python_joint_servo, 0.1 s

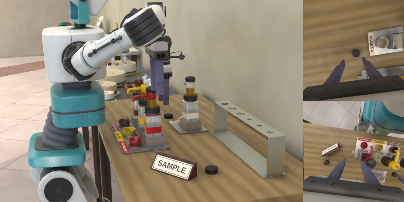R joints 129 56 -101 131 -59 92 74, 301 -202 1050, 0 1 -100, 0 100 1, 61. L joints 88 48 -88 110 89 -91 -117, 430 202 900, -1 0 -100, 2 -100 0, 69. Torso joints 341. Base. Camera -24 -1520 1364, 22 94 -25, 97 -23 -3
right.servo_j([2.257, 0.970, -1.756, 2.278, -1.028, 1.614, 1.290])
right.gripper.move(0.061)
left.servo_j([1.530, 0.834, -1.542, 1.915, 1.551, -1.584, -2.039])
left.gripper.move(0.069)
torso.move(0.341)
base.move(0.000, 0.000, 0.000)

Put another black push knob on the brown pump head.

right.servo_j([2.196, 1.158, -1.805, 2.318, -1.164, 1.660, 1.152])
right.gripper.move(0.064)
left.servo_j([1.493, 0.776, -1.560, 1.856, 1.502, -1.545, -2.060])
left.gripper.move(0.061)
